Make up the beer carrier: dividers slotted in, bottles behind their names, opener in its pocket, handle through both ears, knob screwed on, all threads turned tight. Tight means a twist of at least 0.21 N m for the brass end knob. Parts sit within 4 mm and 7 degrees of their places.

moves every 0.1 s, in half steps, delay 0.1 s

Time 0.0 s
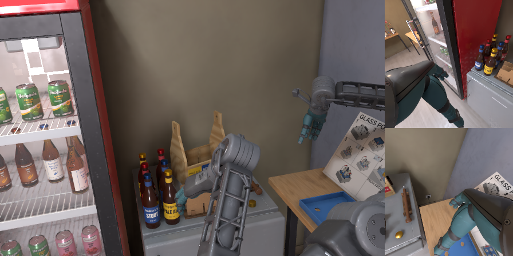C522 R596635532469595494550522584096t515488623i521606624m504606625r487607622e685595484 L503631434512594532598493483096t515512623i521394624m504394625r487393622e504635340

hold
R496498496503496500500
R488492486506488500500
R481486476508478500500
R474482470511472497500
R469480465514468497500
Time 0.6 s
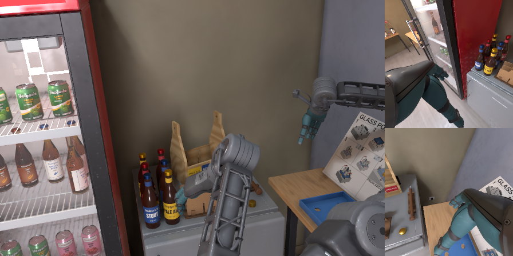C522 R593632528471596495538516591096t515488623i521606624m504606625r487607622e685594483 L503631434512594532598493483096t515512623i521394624m504394625r487393622e504635340

R466480463514466497500
R468478461514466497500
R468478461516464498500
R468478461514464500500
R468480461513466498500
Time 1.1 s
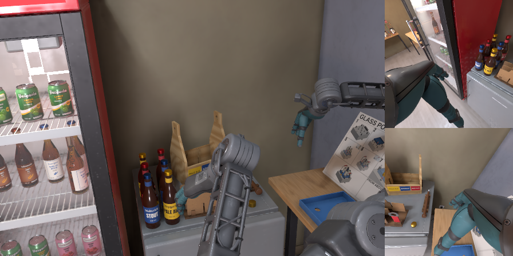C522 R584627518474597500508502600096t515488623i521606624m504606625r487607622e686591483 L503631434512594532598493483096t515512623i521394624m504394625r487393622e504635340

R466478463514466497500
R466478463516464498500
R469480463514464500500
R468480461513466498500
R468478461514466497500
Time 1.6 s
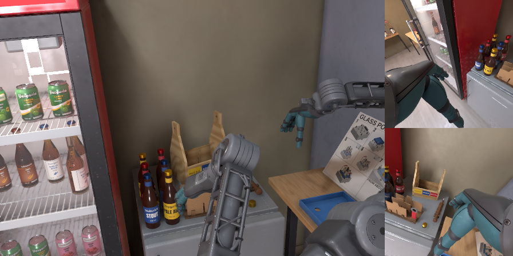C522 R576621508476597504476490597096t515488623i521606624m504606625r487607622e685588482 L503631434512594532598493483096t515512623i521394624m504394625r487393622e504635340

R466478463516466498500
R468480461516464498500
R468480461514464497500
R468478461513466498500
R468478461513466498500
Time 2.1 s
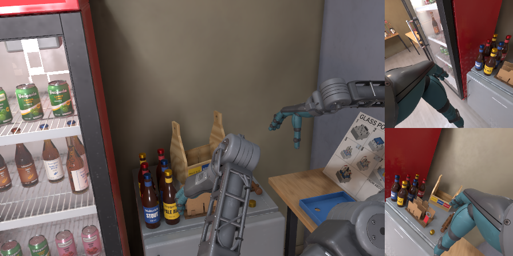C522 R568616500476597509449480584096t515488623i521606624m504606625r487607622e684586482 L503631434512594532598493483096t515512623i521394624m504394625r487393622e504635340

R469480463516466498500
R469480463516464498500
R469480463513466498500
R469480465513468498500
R475482471511472500500
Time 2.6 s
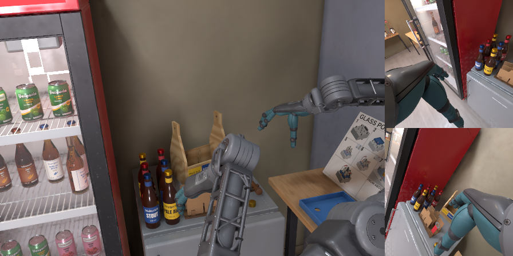C522 R559610489475596515424471559096t515488623i521606624m504606625r487607622e680584480 L503631434512594532598493483096t515512623i521394624m504394625r487393622e504635340

R482488478508478500500
R488494486504488498500
R494498495
hold
hold
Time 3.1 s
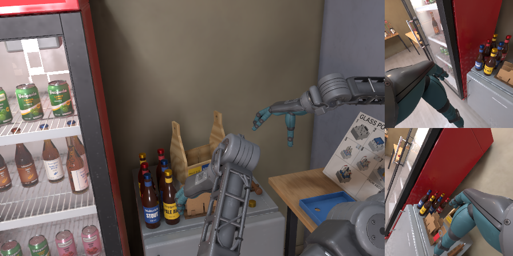C522 R556609486474595516419469549096t515488623i521606624m504606625r487607622e679584480 L503631434512594532598493483096t515512623i521394624m504394625r487393622e504635340

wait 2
B502500500
B508500501
B516500501
B524500502
B532500503
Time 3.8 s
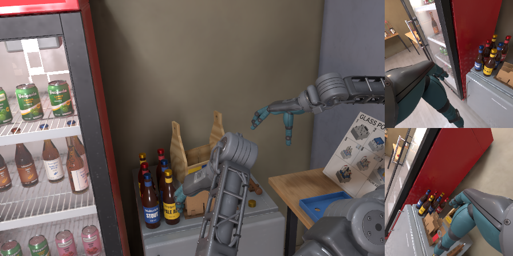C522 R555609491474595516418469549096t515488623i521606624m504606625r487607622e677584486 L501631439512594532598493483096t515512623i521394624m504394625r487393622e503635345

B540499504
B547499504
B553499504
B558499504
B563499505
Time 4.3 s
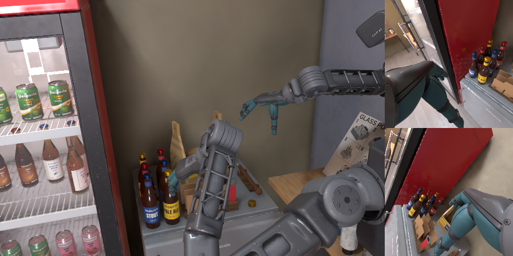C522 R547609514473595515418469548096t515488623i521606624m504606625r487607622e670584511 L494631461511594532599493485096t515512623i521394624m504394625r487393622e498635368

B567499506
B570498506
B572497506
B573497506
B574497506
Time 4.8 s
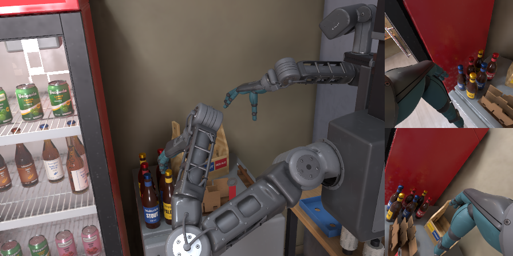C522 R537609548473595515417469546096t515488623i521606624m504606625r487607622e659584548 L485631494511594533599493487096t515512623i521394624m504394625r487393622e490635401

B573497506
B572497506
B570496506
B567496506
B562496505
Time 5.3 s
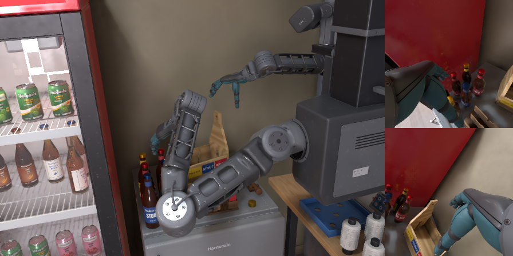C522 R525609583473595514416469544096t515488623i521606624m504606625r487607622e648584585 L475631528510594533599493489096t515512623i521394624m504394625r487393622e482635434

B557496505
B552496504
B546497504
B539497503
B531497503
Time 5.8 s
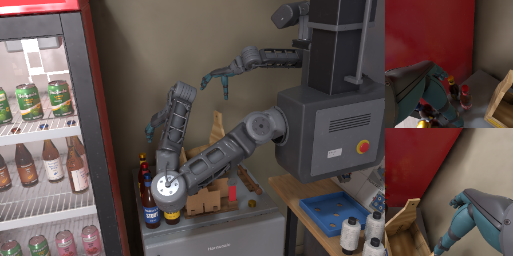C522 R517608608473595514415469543096t515488623i521606624m504606625r487607622e640584611 L468631551509594533599493490096t515512623i521394624m504394625r487393622e476635458

B524498502
B516499502
B508499501
hold
hold
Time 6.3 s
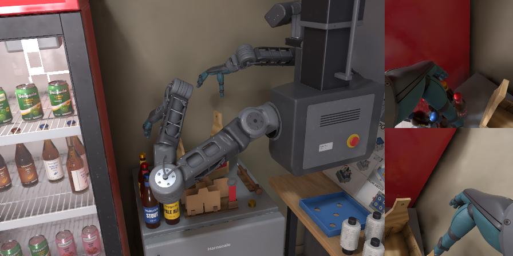C522 R515609614473595514415469543096t515488623i521606624m504606625r487607622e638584618 L466631558509594533599493491096t515512623i521394624m504394625r487393622e475635464

hold
hold
hold
hold
hold
hold
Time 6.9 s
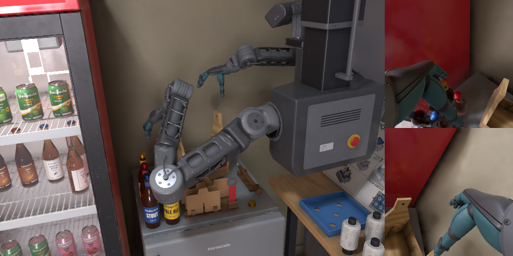C522 R515609614473595514415469543096t515488623i521606624m504606625r487607622e638584618 L466631558509594533599493491096t515512623i521394624m504394625r487393622e475635464

Lr500504501
Li501500500m501500500r500524499
Li502500500m502500500r501557481
Li502500500r502559455
Lr503537450
hold
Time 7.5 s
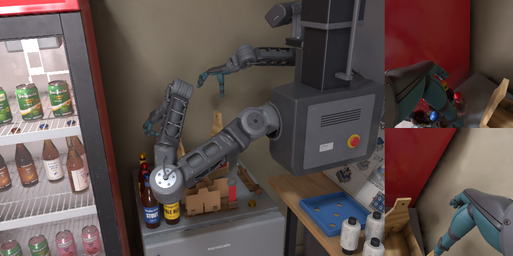C522 R515609614473595514415469543096t515488623i521606624m504606625r487607622e638584618 L466631558509594533599493491096t515512623i523395624m506394625r489457590e475635464

Lr501501489
Lr500500495
Lr500499496
Rr500497501
Ri501500500m501500500r500476499
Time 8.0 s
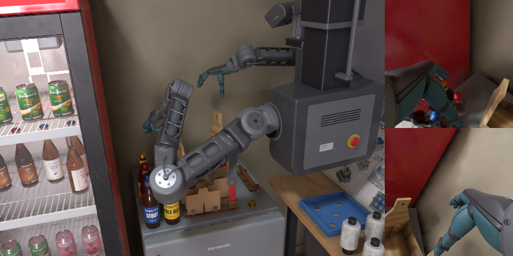C522 R515609614473595514415469543096t515488623i521606624m504606625r487607622e638584618 L466631558509594533599493491096t515512623i523394624m506394625r490460567e475635464

Ri502500500m502500500r501442481
Ri502500500r502441455
Rr503463450
hold
Rr501499489
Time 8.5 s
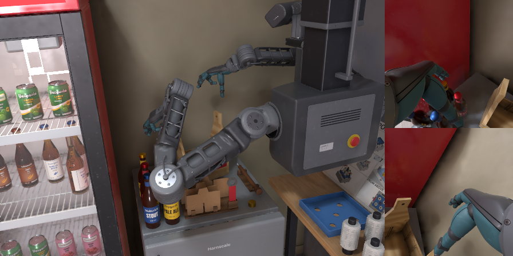C522 R515609614473595514415469543096t515488623i523606624m506606625r490540575e638584618 L466631558509594533599493491096t515512623i523394624m506394625r490460566e475635464

Rr500500495
Rr500501496
R499500499499500501500
R497502494494500503500
R495504488490502504500
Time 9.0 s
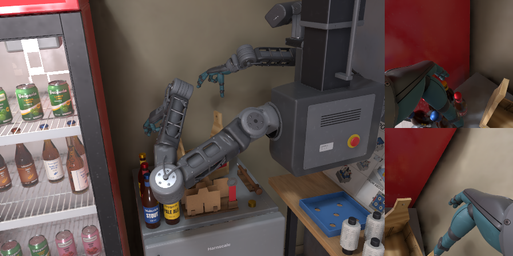C522 R515609613472595512415469543096t515488623i523606624m506606625r490540566e638585618 L466631558509594533599493491096t515512623i523394624m506394625r490460566e475635464

R492504483484502506500e500502500
R490504477478502509500e500500500
R489504472471504510500e501504501
R489506467467504511500e498514504
R487504461461504513500e498514504
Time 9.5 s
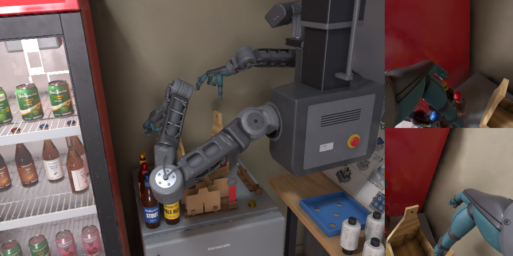C522 R512610606465593493419473552096t515488623i523606624m506606625r490540566e638586619 L466631558509594533599493491096t515512623i523394624m506394625r490460566e475635464

R485502457455506513500e497512503
R484500455450508513500e497514503
R483496451443510514500e498518504
R484492450437510514500e498520504
R486488448433510512500e498520504
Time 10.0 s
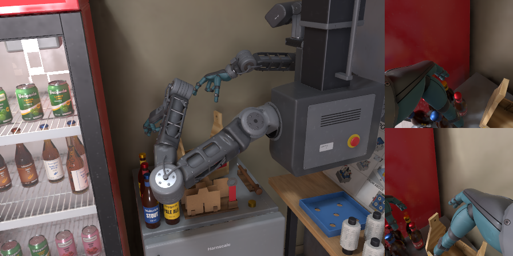C522 R508609592452575455425493566096t515488623i523606624m506606625r490540566e637590620 L466631558509594533599493491096t515512623i523394624m506394625r490460566e475635464

R487482450427512512500e498522504
R486476451420512510500e498522504
R487474455416514508500e498526504
R488468460412514504500e501526504
R491464465406512501500e497526503
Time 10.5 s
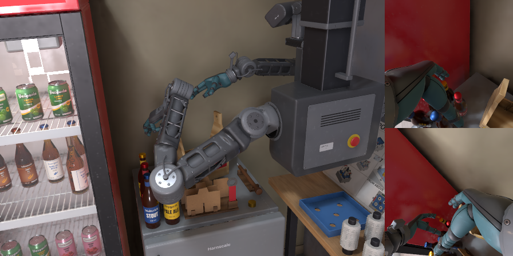C522 R504602580441531425432531566096t515488623i523606624m506606625r490540566e637595621 L466631558509594533599493491096t515512623i523394624m506394625r490460566e475635464

R493460474401512500500e501530504
R494462484398512497500e497530503
R495462491394512496500e500530503
R494464500390510491500e499530501
R497466511386506490500e501532501
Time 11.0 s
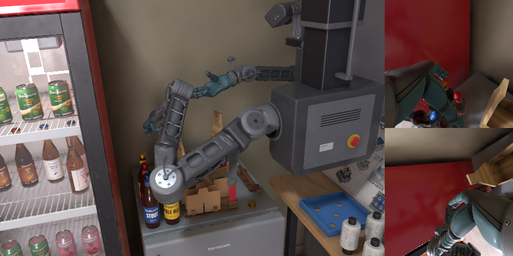C522 R502588575432458440440579513096t515488623i523606624m506606625r490540566e637603621 L466631558509594533599493491096t515512623i523394624m506394625r490460566e475635464

R497468521382504488500e499534501
R498472531379504488500e500534500
R498476540372502489500
R500480551363500488500
R502484565360500491500
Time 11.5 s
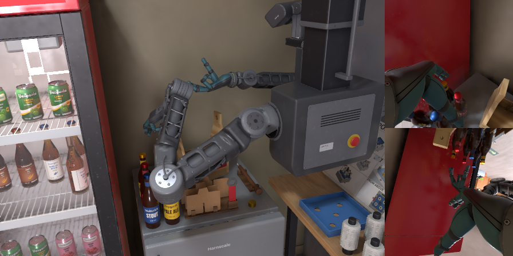C522 R501580587424436511447550432096t515488623i523606624m506606625r490540566e637610621 L466631558509594533599493491096t515512623i523394624m506394625r490460566e475635464

R504488574370502493500
R506494575386504495500
R509496573404508495500
R510502569420512494500e507498502
R514506563431514492500e511494503
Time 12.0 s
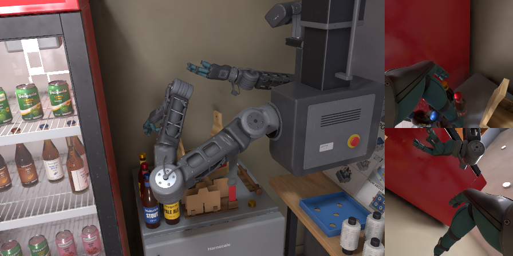C522 R503579608424478562443474422096t515488623i523606624m506606625r490540566e639613622 L466631558509594533599493491096t515512623i523394624m506394625r490460566e475635464

R514514557437514489500e511490503
R516518550440514487500e511488503
R518522541444514486500e507490502
R518528532447512483500e511486503
R519532524449510482500e511484503
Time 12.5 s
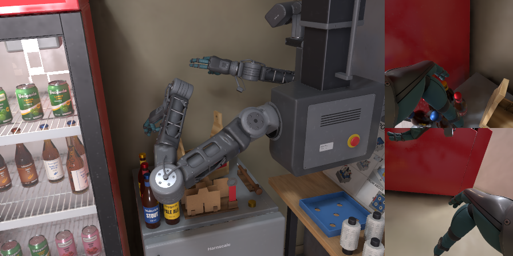C522 R507586621433524570430447452096t515488623i523606624m506606625r490540566e641610623 L466631558509594533599493491096t515512623i523394624m506394625r490460566e475635464

R520534517450508480500e507488502
R522532507453508480500e507490502
R524536500456506481500e508490503
R526534493459504478500e508490503
R526530487462502478500e507488502 Le499498501
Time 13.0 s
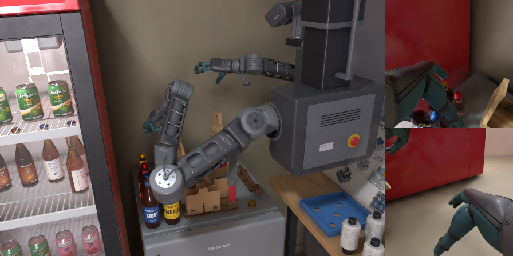C522 R514597622445562556418446480096t515488623i523606624m506606625r490540566e644608623 L466631558509594533599493491096t515512623i523394624m506394625r490460566e475635464

R525528483463502480500
R525528480466500480500
R527522479470500481500
R527520476473498482500
R525516474474498483500
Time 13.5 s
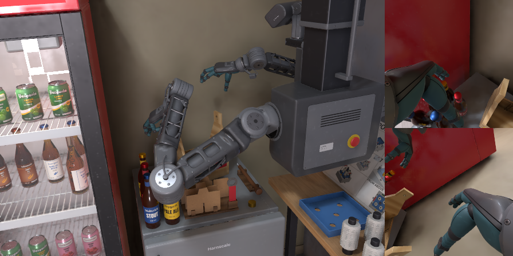C522 R521605616459584535410458494096t515488623i523606624m506606625r490540566e646606623 L466631558509594533599493491096t515512623i523394624m506394625r490460566e475635464

R523512474478498485500e506486500
R520510477481498485500
R520510480484496488500
R517508482485496489500
R514506485488498492500
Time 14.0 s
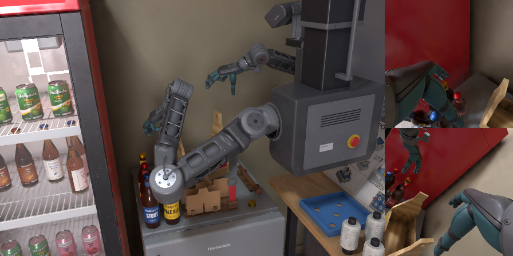C522 R527608610469593519405469498096t515488623i523606624m506606625r490540566e647604624 L466631558509594533599493491096t515512623i523394624m506394625r490460566e475635464

R511502488490498492500
R509502492493498495500
R504502496
R501502499499500499500
hold
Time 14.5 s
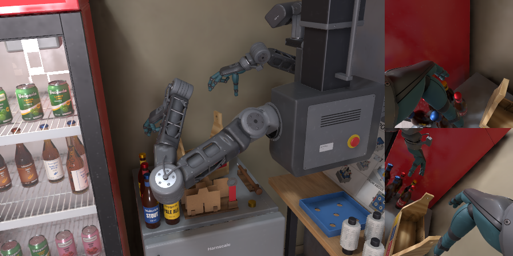C522 R529609608472595513404472498096t515488623i523606624m506606625r490540566e647604624 L466631558509594533599493491096t515512623i523394624m506394625r490460566e475635464

hold
R497510505503492500500t500510501i500486501m500489500 L500498506499508501500t500490501i500514501m500511500
R494522511507484499500t500512501i500485501m500488500 L501498510498518504500t500488501i500515501m500512500
R488534519510474499500t500514501i501487500m500488500 L502498514501528507500t500486501i501513500m500512500
R485540522513468499500t500512500i501489500m500488500e497522500 L505498514501534510500t500488500i501511500m500512500
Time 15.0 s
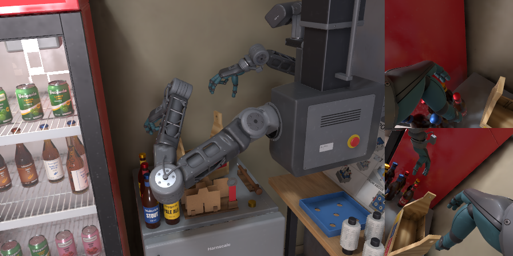C522 R528611609472595514404473490081t515498624i523592625m506596625r490540566e647606624 L466631559510594531598495483081t515502624i523408625m506404625r490460566e475635464

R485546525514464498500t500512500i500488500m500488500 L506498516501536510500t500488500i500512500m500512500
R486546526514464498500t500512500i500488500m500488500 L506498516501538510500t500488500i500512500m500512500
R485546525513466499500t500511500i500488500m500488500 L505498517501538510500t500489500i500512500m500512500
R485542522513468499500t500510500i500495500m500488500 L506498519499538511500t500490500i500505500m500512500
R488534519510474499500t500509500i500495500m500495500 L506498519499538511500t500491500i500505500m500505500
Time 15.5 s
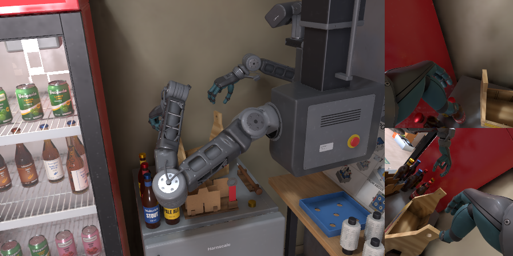C522 R524623615468593516412477458045t515516624i524574626m506577625r490540566e644613623 L468630563511595528587504451044t515484624i524426626m506423625r490460566e477638463

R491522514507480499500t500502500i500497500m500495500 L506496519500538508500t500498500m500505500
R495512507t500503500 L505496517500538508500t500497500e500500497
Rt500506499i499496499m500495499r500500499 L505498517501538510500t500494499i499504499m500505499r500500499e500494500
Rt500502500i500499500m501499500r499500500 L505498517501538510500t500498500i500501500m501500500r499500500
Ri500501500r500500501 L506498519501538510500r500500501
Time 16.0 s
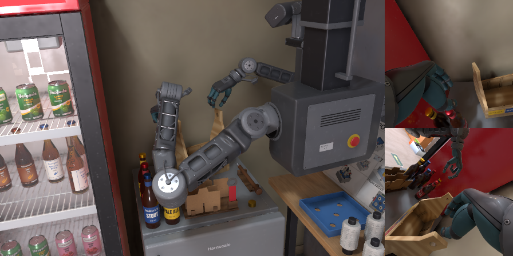C522 R522627618467593516418480447030t515524624i523569625m506569625r490540566e641616622 L469630568511597523564510424030t515476624i523431625m506431625r490460566e477638463

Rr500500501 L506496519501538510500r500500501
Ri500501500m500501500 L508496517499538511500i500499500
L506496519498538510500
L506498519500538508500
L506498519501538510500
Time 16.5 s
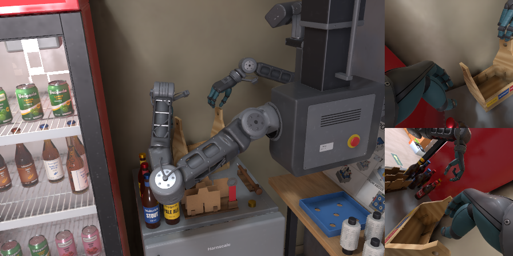C522 R522627618467593516417480447032t515523624i524570625m507570625r490540567e641616622 L471629572509598518533514407032t515477624i524430625m507429625r490460566e475637466

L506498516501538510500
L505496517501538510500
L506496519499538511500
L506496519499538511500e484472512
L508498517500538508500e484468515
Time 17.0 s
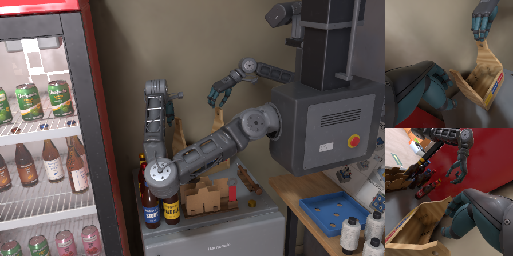C522 R522627618467593516417480447032t515523624i524570625m507570625r490540567e641616622 L472628577505599515494515401032t515477624i524430625m507429625r490460566e470631470

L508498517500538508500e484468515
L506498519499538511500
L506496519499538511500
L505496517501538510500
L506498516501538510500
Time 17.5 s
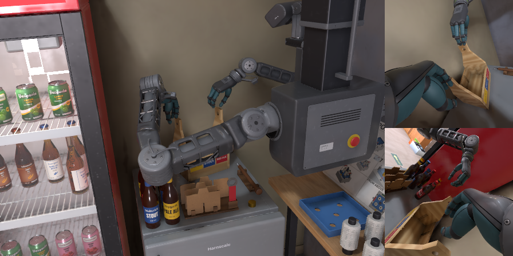C522 R522627618467593516417480447032t515523624i524570625m507570625r490540567e641616622 L474628582501599513459512409032t515477624i524430625m507429625r490460566e466622475

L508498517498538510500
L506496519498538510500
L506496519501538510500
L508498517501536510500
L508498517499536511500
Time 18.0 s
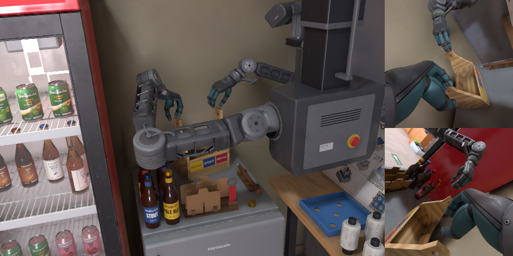C522 R522627618467593516417480447032t515523624i524570625m507570625r490540567e641616622 L475627586497599513433508427032t515477624i524430625m507429625r490460566e463613480

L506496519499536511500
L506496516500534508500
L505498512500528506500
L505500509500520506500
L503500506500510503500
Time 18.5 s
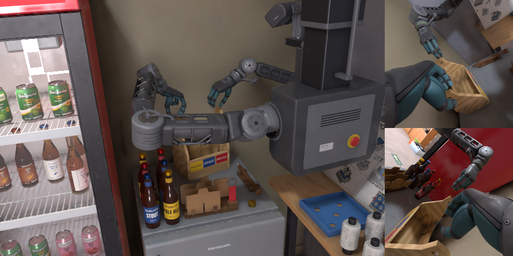C522 R522627618467593516417480447032t515523624i524570625m507570625r490540567e641616622 L477627590493599514413501450032t515477624i524430625m507429625r490460566e462599488

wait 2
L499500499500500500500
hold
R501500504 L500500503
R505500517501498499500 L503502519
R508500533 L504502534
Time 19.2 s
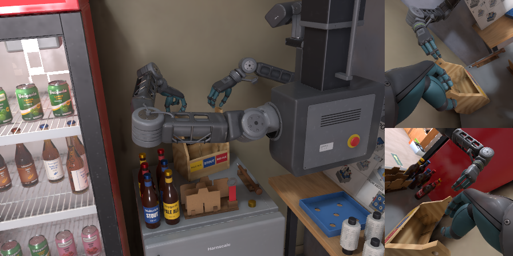C522 R522627618467593516417480447032t515523624i524570625m507570625r490540567e641616622 L477627591493599514412500452032t515477624i524430625m507429625r490460566e461597490

R510498544 L504502550501502501500
R510498550501500501500 L506502554
R510498544 L504504550500502503500
R508498533 L502502538
R503500519 L502500523
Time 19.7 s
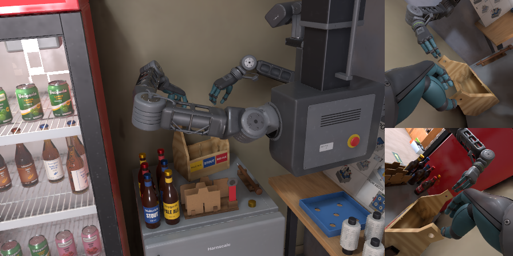C522 R525627630467593517418480446032t515523624i524570625m507570625r490540567e642617622 L478628603492599513412499453032t515477624i524430625m507429625r490460566e463586501

R501500507 L501500507
hold
hold
R499514499 L500516500501500499500e496514498
R499530499501500501500 L500532500500502497500
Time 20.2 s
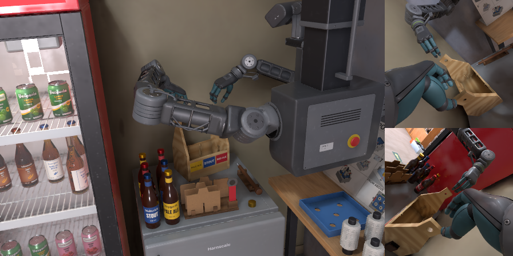C522 R525627631467593517418480446032t515523624i524570625m507570625r490540567e642617622 L478628605492599514412499453032t515477624i524430625m507429625r490460566e462587501

R499540499 L500542500
R500540500 L500540500
R499538499e508510500 L500536500
R500532497e506510500 L500530500
R500516500 L500518500
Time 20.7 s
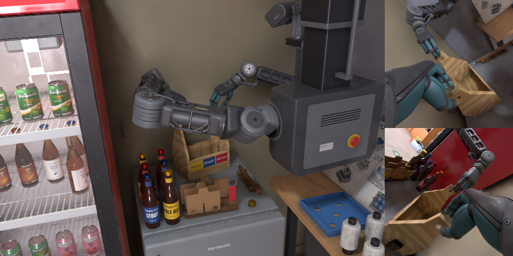C522 R525637631466592517418480446032t515523624i524570625m507570625r490540567e644622622 L478637605493599514411500454032t515477624i524430625m507429625r490460566e462590501

hold
R500500500
Rt500506500i500495500m500495500 L500500500t500495500i500505500m500505500
hold
Ri500495500m500495500 Lt500495500i500505500m500505500
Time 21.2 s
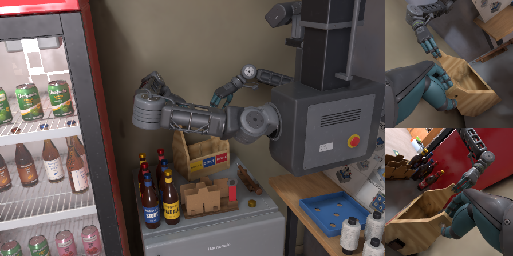C522 R525638631466592517418480446027t515526625i524568625m507568625r490540567e644622622 L478639605493599514411500454028t515474625i524432625m507432625r490460566e462590501

Rt500505500i500495500m500495500 Lt500495500i500505500m500505500
Rt500504500i500495500m500495500 Lt500496500i500505500m500505500
Rt500504500i500495500m500495500 Lt500496500i500505500m500506500
Rt500505500i500495500m500495500 Lt500495500i500505500m500506500
Rt500505500i500495500m500495500 Lt500495500i500505500m500506500
